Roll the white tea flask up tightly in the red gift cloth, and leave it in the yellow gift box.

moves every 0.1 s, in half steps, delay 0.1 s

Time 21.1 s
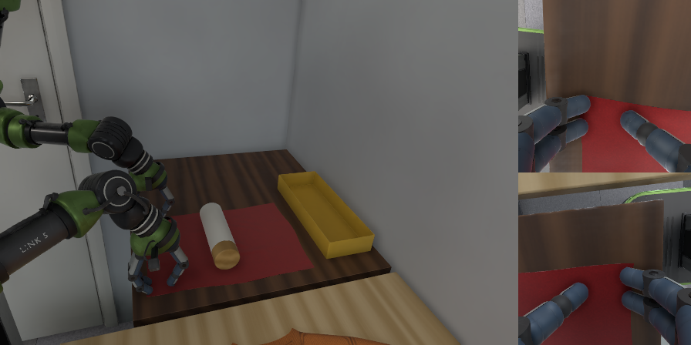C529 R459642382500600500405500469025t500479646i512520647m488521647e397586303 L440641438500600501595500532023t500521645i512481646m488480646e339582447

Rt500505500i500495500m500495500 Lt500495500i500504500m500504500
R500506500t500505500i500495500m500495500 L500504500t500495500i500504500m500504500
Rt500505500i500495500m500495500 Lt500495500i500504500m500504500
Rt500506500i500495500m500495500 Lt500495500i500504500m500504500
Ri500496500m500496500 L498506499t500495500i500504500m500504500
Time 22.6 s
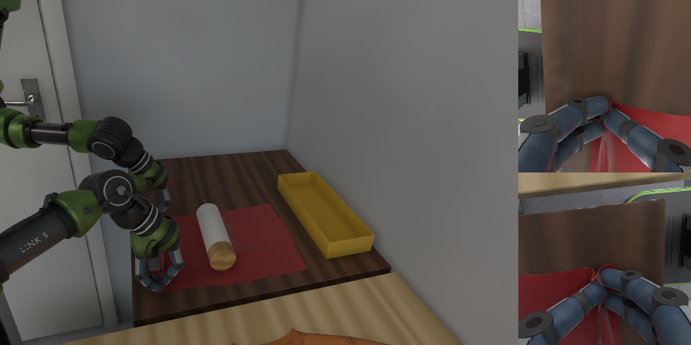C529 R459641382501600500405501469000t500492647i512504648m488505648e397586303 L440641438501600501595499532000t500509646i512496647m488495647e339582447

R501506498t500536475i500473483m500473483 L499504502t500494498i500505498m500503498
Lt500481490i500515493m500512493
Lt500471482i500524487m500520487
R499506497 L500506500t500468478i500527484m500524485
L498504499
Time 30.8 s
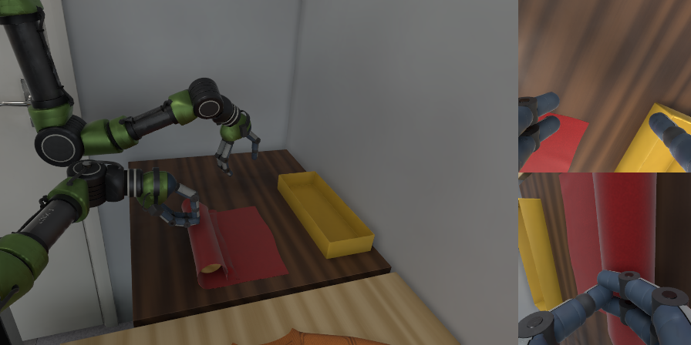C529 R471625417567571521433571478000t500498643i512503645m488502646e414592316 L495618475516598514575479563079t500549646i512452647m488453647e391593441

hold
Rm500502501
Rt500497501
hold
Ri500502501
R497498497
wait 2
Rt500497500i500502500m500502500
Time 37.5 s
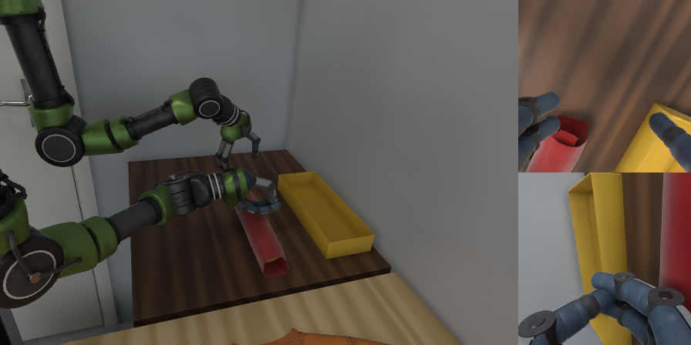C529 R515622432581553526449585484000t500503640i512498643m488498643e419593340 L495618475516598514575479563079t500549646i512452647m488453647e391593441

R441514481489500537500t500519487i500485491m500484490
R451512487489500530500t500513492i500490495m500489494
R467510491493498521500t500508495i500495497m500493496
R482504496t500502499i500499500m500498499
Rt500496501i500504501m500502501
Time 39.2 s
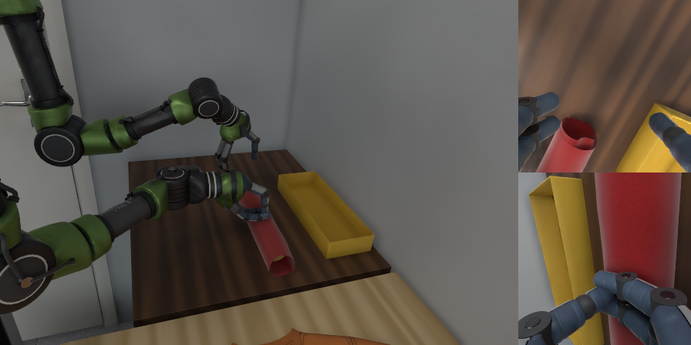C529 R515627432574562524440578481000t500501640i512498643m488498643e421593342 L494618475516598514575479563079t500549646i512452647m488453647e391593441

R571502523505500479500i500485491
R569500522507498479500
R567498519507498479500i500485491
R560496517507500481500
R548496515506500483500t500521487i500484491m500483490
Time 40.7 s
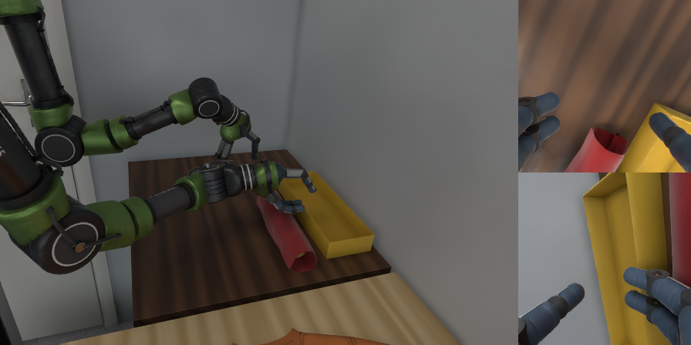C529 R535619436582555515445584495042t500469646i512529647m488529647e431589357 L494618475516598514575479563079t500549646i512452647m488453647e391593441

R485504471497524556500m500503500 L508500490498502499500
R485502469498514561500 L519502475496506501500
R484502467499502563500 L537506454496512501500
R487502466502490562500 L554508436494518500500
R488502466504478556500 L565510423491524501500
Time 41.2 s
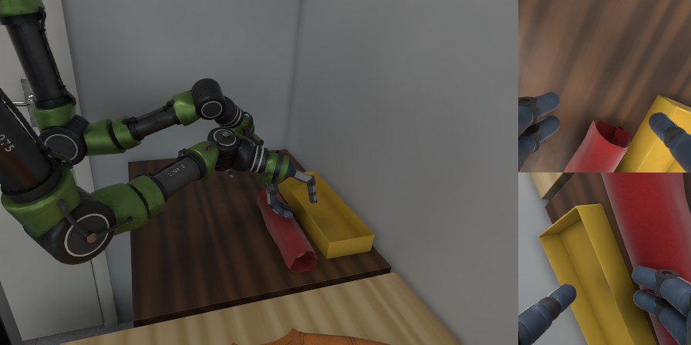C529 R532621429552585504415552503050t500466645i512532647m488533647e435588358 L499619471516598511578480559079t500549646i512452647m488453647e395592441

R488504468506466551500 L570510416489526500500
R487504470508460543500 L570510416489526500500
R488502473511458536500 L567510418492524499500
R489500477512462527500 L557508429492520499500
R491500482510470520500 L545506444494516500500
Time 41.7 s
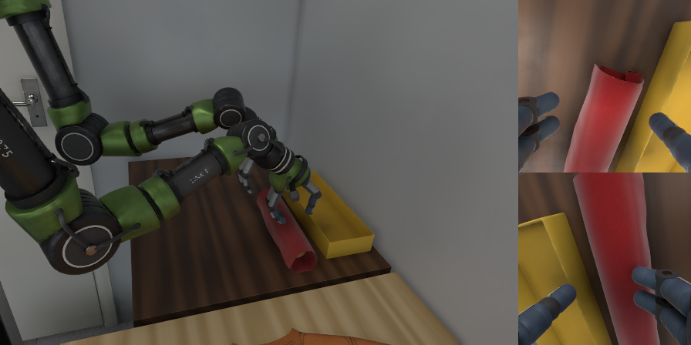C529 R529622422517597518404520480050t500466645i512532647m488533647e439589353 L515621452516599501588485545079t500549646i512452647m488453647e407590440

R493500489506480513500 L530502464494512500500
hold
L502500494
hold
hold
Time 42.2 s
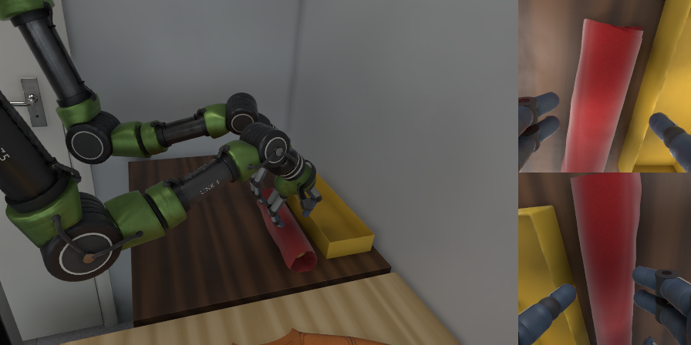C529 R528622421507597522406514469050t500466645i512532647m488533647e440589352 L520622446516599497591486539079t500549646i512452647m488453647e410589440

hold
R502514501500502500500t500492500i500509500m500508500 L502514501500502500500t500499500i500501500
R504530501t500486500i500515500m500514500 L506530502502504501500
R503544503500502500500i500513500 L506544502
R502548501t500498500i500502500m500502500 L502546501t500498500i500502500m500502500
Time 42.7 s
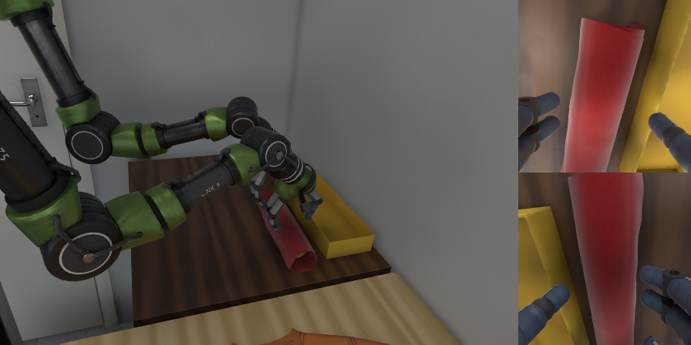C529 R528627421507597522405514470072t500455645i512544647m488544647e440588352 L521627446516599497592486538078t500548646i512453647m488453647e410589440

R500546500t500499500i500501500m500501500 L500544500t500496500i500504500m500503500
R498540499 L498540499t500498500i500502500m500502500
R498534499 L498536499t500494500i500505500m500505500
R498528499 L498528499t500501500i500499500m500501500
R498518499 L498518499t500501500i500499500
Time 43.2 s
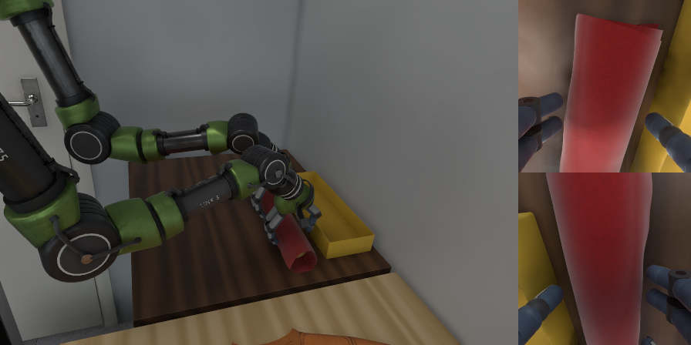C529 R529636421507597522405514471073t500454645i512544647m488544647e439589352 L521636447516599497592486538069t500544646i512457647m488457647e410589440

Lm500498500
hold
Rt500504500i500496500m500496500 Lt500496500i500504500m500504500
Rt500512500i500488500m500488500 Lt500488500i500512500m500512500
Rt500512500 Li500512500
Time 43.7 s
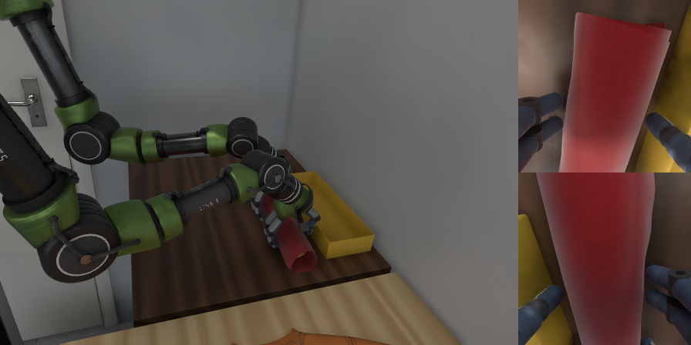C529 R529637421507597522405514471066t500458646i512541647m488541647e439589351 L521637447516599497592486538066t500542646i512459647m488459647e409589440

Rt500512500i500488500m500488500 Lt500488500i500512500m500512500
Rt500504499i500497499m500497499 Lt500496499i500502500m500504499
Rt500512498i500492499m500491499 Lt500488498i500507499m500509499
Rt500519496i500487497m500486497 Lt500481495i500512497m500515497
Rt500520495i500485497m500485497 Lt500480495i500514497m500516497
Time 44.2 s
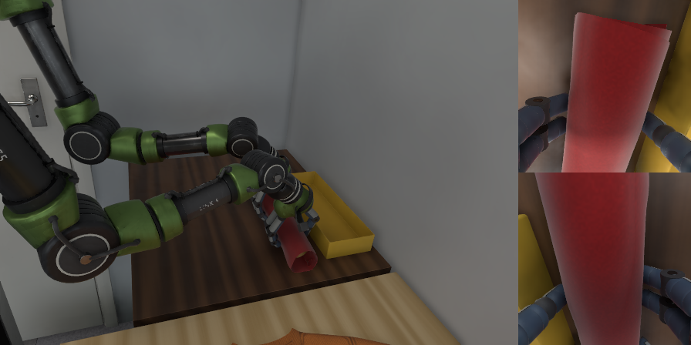C529 R529637421507597522405514470058t500462645i512537647m488537647e439589351 L521637447516599497592486538058t500538646i512463647m488461647e409589440

Rt500519496
hold
hold
hold
hold
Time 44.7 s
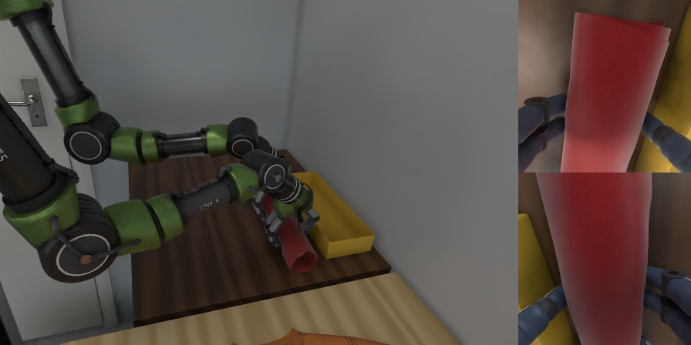C529 R529637421507597522405514470058t500463645i512538646m488538647e439589351 L521637447516599497592487538058t500537645i512463646m488461646e410589440

hold
hold
Lt500500501i500500501m500500501
Lt500494500i500506500m500506500
R500492500 L500490500t500486498i500511498m500511499
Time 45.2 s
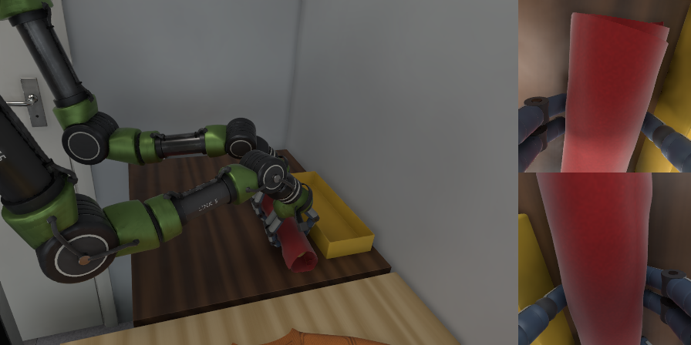C529 R529637421507597522406514470057t500463645i512538646m488538646e439589351 L521637446517599497592485538059t500538645i512463647m488460647e409589440

R500474500 L500472500t500481496i500515497m500515497
R500448500 L498448499
R498424499 L498424499m500515498
R503414503 L501414503
R519418517 L517418517
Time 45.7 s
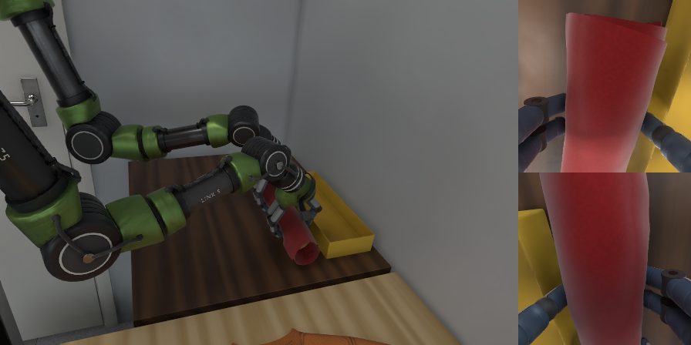C529 R529626421507597522406514470057t500463645i512538646m488538647e440588352 L521626447516599497592486538058t500537645i512463647m488460646e411589440

R541434534 L537434532
R561458549500498500500 L559458548500498500500
R573482557 L569482556501496498500
R579490564500496500500 L576490562500496500500
R579494564 L577492565500496500500
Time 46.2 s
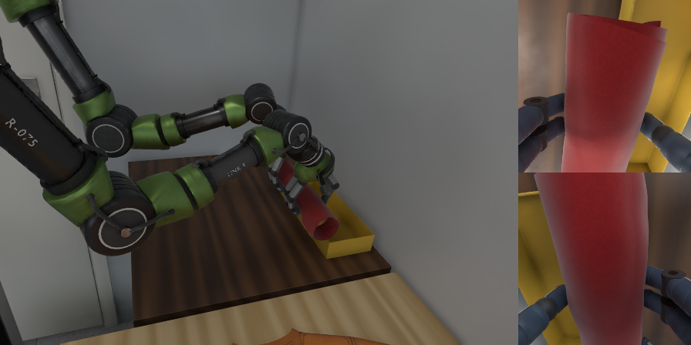C529 R542618432507597522406513469057t500463645i512537646m488538647e454581363 L534617457516599497591486539058t500537645i512463647m488460647e424583443

R576498562501496498500 L572498561
R569506556 L567506557500496500500
R554518544501498498500 L552518544
R534536529 L534536529
R517550512 L514552513
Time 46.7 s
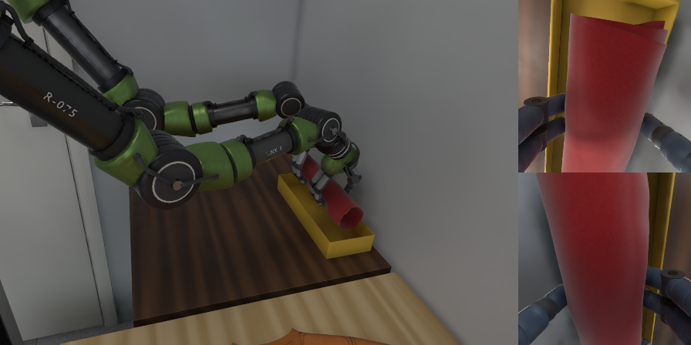C529 R556621444506597522407513467057t500463645i512537646m488538647e467568373 L547621469516599497590486541058t500537645i512463647m488461647e437575448

R505550504 L507550505
R499548497 L498548499
R499538497 L498538499
R499530497 L498530499
R499526497 L496526499
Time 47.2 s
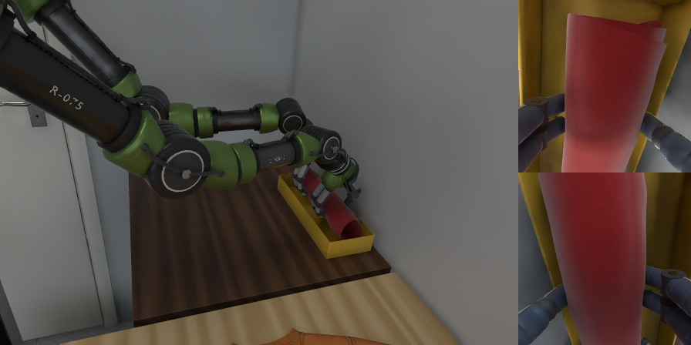C529 R557632444507597522407514467057t500463645i512537646m488538646e469566374 L549631469516599498590486541058t500537645i512463647m488460647e438575449

R499522497 L498524499
R496520499 L496520499
hold
hold
hold
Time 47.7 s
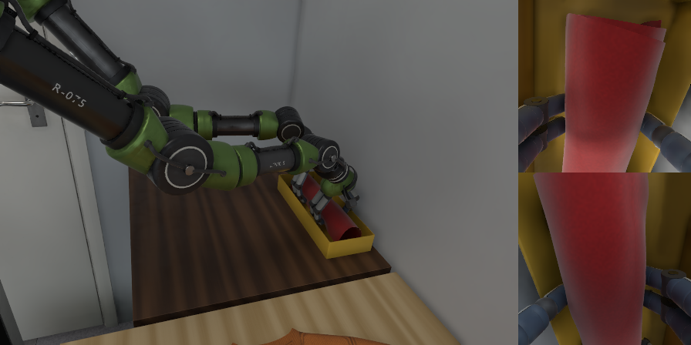C529 R558636445507597522407514467057t500463645i512537646m488538646e470565375 L548636469516599498590486541058t500537645i512463647m488461647e438575449

L499496497
R497496497 L496498499
hold
L496498499
hold
